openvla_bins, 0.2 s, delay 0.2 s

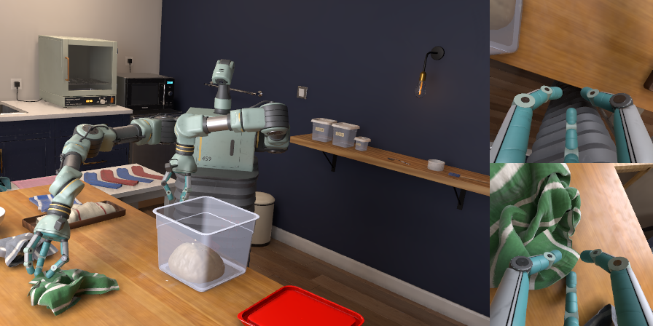R -540 286 1307, -17 91 -37, -99 -15 6, 35, tips 0 -26 146, 21 12 146, -23 13 146. L -220 114 1654, -15 97 20, -98 -12 -14, 34, tips 0 25 147, 22 -12 147, -22 -13 146. Base. Camera 1579, 9 -96 -25

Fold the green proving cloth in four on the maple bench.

127 128 130 128 128 128 36 128 131 128 126 127 128 131 126 128 128 128 128 128 128 128 61 128 128 128 128 128 128 128 128 128 128 128 128
